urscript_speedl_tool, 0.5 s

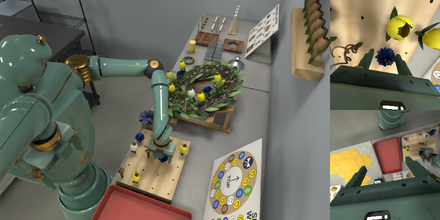R -273 539 285, 0 100 0, 35 0 94, 110. L -22 925 524, 0 100 0, 94 0 -33, 60. Base. Camera 971, -1 75 67, 100 1 0

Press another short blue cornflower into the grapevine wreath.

speedl(in_tool([0.000, 0.000, 0.000, 0.00, 0.00, 0.00]), a=5) # right
rq_move(0) # right
speedl(in_tool([0.000, 0.001, 0.002, 0.00, 0.00, 0.00]), a=5) # left
rq_move(131) # left
set_base([0.000, 0.000, 0.000])
